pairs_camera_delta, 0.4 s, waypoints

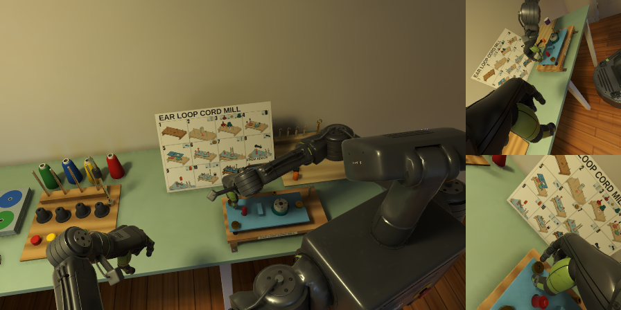R -4 149 1123, 3 70 71, -38 -65 66, 15, tips 17 26 124, 16 68 125, 7 45 62, -10 43 56, -22 42 51. L -230 263 840, 4 71 71, -61 58 -54, 25, tips 15 -19 125, 15 -74 125, 7 -44 74, -10 -40 66, -21 -39 60. Base. Camera 1770, -3 -70 -71

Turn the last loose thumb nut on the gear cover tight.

R: position x=+0 y=-1 z=-1 rotation rx=-1.9 ry=-33.6 rz=-33.7 grip=+2 thumb thumb_x=-2 thumb_y=-2 thumb_z=+0 index index_x=-1 index_y=+2 index_z=+0 middle middle_x=+0 middle_y=-2 middle_z=+9 ring ring_x=+0 ring_y=-2 ring_z=+8 little little_x=+0 little_y=-1 little_z=+4 | L: position x=+0 y=+0 z=+0 grip=-1 thumb thumb_x=+0 thumb_y=+0 thumb_z=+0 index index_x=+0 index_y=+0 index_z=+0 middle middle_x=+0 middle_y=+0 middle_z=+0 ring ring_x=+0 ring_y=+0 ring_z=-1 little little_x=-1 little_y=+0 little_z=+0 | base forward=+0 left=+0 turn_left=+0.0
